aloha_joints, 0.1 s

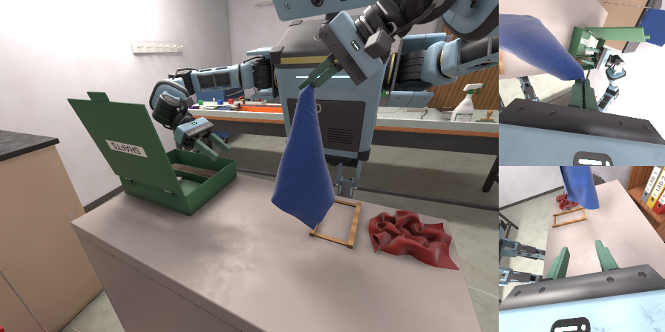R joints 109 68 -93 107 142 -52 -75, 468 -200 178, 0 86 -51, 100 0 0, 49. L joints 142 42 -100 105 139 -51 57, 470 38 358, -1 -76 -65, 8 -64 76, 2. Torso joints 418. Base. Camera 943 169 420, -78 -45 -44, -48 88 -5
[2.479, 0.733, -1.739, 1.830, 2.431, -0.887, 0.990, 0.02, 1.906, 1.181, -1.630, 1.861, 2.479, -0.909, -1.313, 0.44, 0.418, 0.000, 0.000, 0.000]

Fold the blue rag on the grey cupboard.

[2.479, 0.733, -1.739, 1.830, 2.431, -0.886, 0.990, 0.02, 1.906, 1.182, -1.630, 1.861, 2.479, -0.909, -1.314, 0.44, 0.418, 0.000, 0.000, 0.000]
